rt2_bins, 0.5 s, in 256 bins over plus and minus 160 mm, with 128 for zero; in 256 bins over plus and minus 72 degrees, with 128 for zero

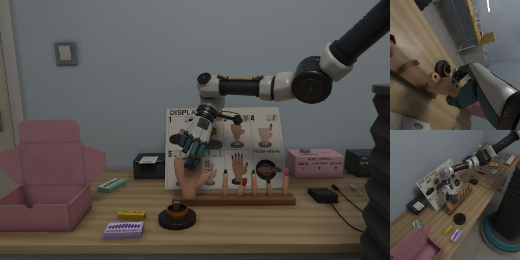R 508 -413 130, 44 5 -90, -12 99 0, 45, tips 15 17 124, 24 77 125, 6 77 125, -10 40 66, -21 39 60. Base. Camera 362 423 387, 15 -97 -18, -99 -15 -2

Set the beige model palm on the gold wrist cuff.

0 128 128 126 128 128 128 158 128 132 128 128 124 128 128 125 128 128 128 128 128 128 128 128 128 128
